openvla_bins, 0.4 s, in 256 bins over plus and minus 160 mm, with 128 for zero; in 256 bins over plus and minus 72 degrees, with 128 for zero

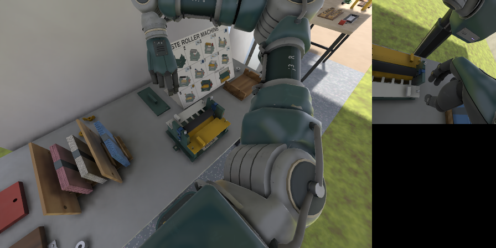R -50 -124 440, 0 54 84, 27 81 -52, 26, tips 15 26 125, 24 67 125, 6 67 125, -10 40 66, -22 39 60. Base. Head -39 57. Camera 547, 0 -55 -84

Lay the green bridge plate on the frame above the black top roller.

106 112 152 128 101 86 73 128 128 128 128 129 128 128 129 128 128 128 128 128 128 128 128 128 128 128 128
